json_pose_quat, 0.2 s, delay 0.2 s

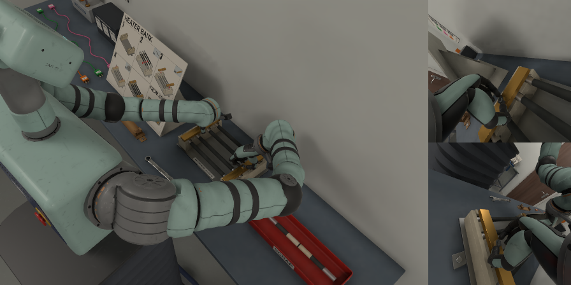R 453 -138 59, 0 0 -100, -43 90 0, 9, tips 15 24 91, 15 55 91, 5 36 62. L 483 87 59, 0 0 -100, -42 -91 0, 9, tips 14 -24 90, 15 -55 91, 5 -37 62. Base. Camera -108 -540 1011, 46 44 -77, 68 -74 -1
{"right": {"position": [0.453, -0.138, 0.059], "rotation": [0.001, 0.221, -0.975, -0.002], "gripper": 0.009, "thumb": [0.015, 0.024, 0.091], "index": [0.015, 0.055, 0.091], "middle": [0.005, 0.036, 0.062]}, "left": {"position": [0.483, 0.087, 0.059], "rotation": [0.001, -0.977, 0.213, 0.002], "gripper": 0.009, "thumb": [0.014, -0.024, 0.090], "index": [0.015, -0.055, 0.091], "middle": [0.005, -0.037, 0.062]}, "base": [0.000, 0.000, 0.000]}

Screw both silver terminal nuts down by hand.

{"right": {"position": [0.454, -0.139, 0.058], "rotation": [0.002, 0.209, -0.978, 0.001], "gripper": 0.005, "thumb": [0.015, 0.023, 0.091], "index": [0.015, 0.048, 0.091]}, "left": {"position": [0.483, 0.087, 0.060], "rotation": [0.001, -0.975, 0.221, 0.003], "gripper": 0.004, "index": [0.015, -0.048, 0.091]}}
